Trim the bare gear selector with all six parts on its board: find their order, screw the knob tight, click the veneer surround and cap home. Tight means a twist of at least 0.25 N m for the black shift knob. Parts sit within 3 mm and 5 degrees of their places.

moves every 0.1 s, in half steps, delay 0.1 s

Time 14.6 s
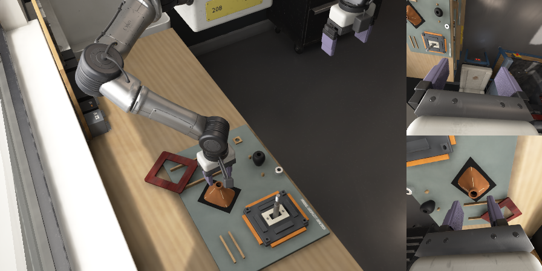C548 R496744425500600500411500455049e429656445 L581664469500600500590500545094e633631530

hold
hold
hold
R501530502e513510496
R501558504
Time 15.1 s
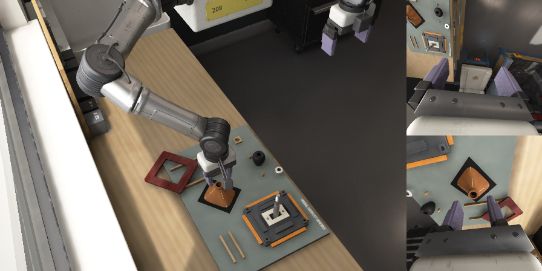C548 R496744425500600500411500455049e430657445 L581664469500600500590500545094e633631530

R501560504
R502544501499500498465
R499524498
R500510500500500500500
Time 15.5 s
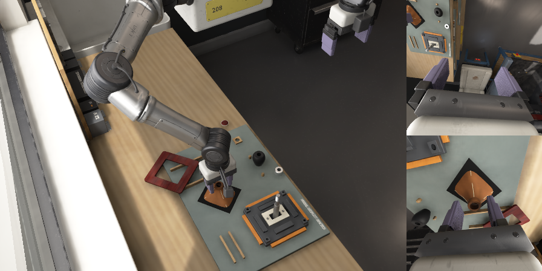C548 R496756426500600500411500455049e433662444 L581664469500600500590500545094e633631530

hold
R500502500
hold
hold
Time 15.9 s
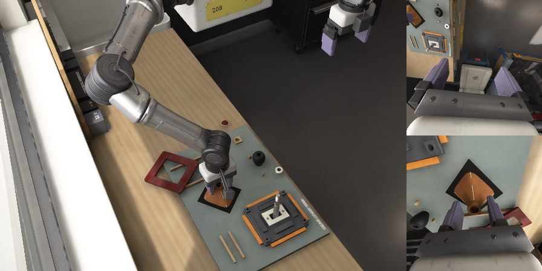C548 R496757426500600500411500455048e433663444 L581664469500600500590500545094e633631530

hold
hold
hold
R500500500
